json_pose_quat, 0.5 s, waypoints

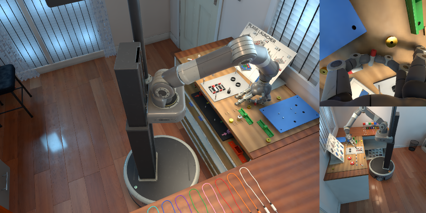R 622 147 816, -1 1 -100, -98 18 1, 9, tips 0 -19 158, 30 115 165, 0 14 160, -30 114 166. Base. Camera 85 -848 1955, -5 65 -76, 100 1 -5
{"arm": {"position": [0.622, 0.147, 0.816], "rotation": [0.003, 0.642, -0.767, -0.006], "gripper": 0.009, "thumb": [0.000, -0.019, 0.158], "index": [0.030, 0.115, 0.165], "middle": [0.000, 0.014, 0.160], "ring": [-0.030, 0.114, 0.166]}, "base": [0.000, 0.000, 0.000]}

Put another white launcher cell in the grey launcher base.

{"arm": {"position": [0.592, 0.166, 0.859], "rotation": [0.005, 0.673, -0.740, -0.005], "gripper": 0.000, "thumb": [0.000, -0.016, 0.157], "index": [0.030, 0.103, 0.172], "middle": [0.000, 0.009, 0.158], "ring": [-0.030, 0.111, 0.168]}}
